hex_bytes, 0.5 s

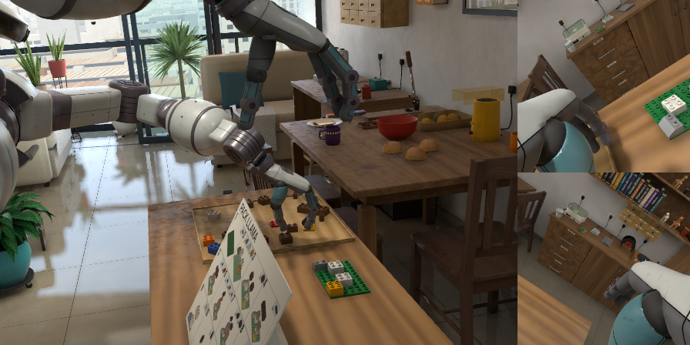R 39 175 827, 0 100 0, 98 0 21, 119, tips 21 -14 152, 30 130 154, 6 130 155. L 51 597 1430, 0 100 -1, -98 0 -20, 41, tips 21 -28 153, 34 -88 154, 9 -89 154. Base. Camera 684, -2 30 95, 100 7 0

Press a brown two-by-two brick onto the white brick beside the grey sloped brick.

8008008008008008000008008008008008008008008008005728AF8D37F98007E5A80800800800800800800800800800800800800
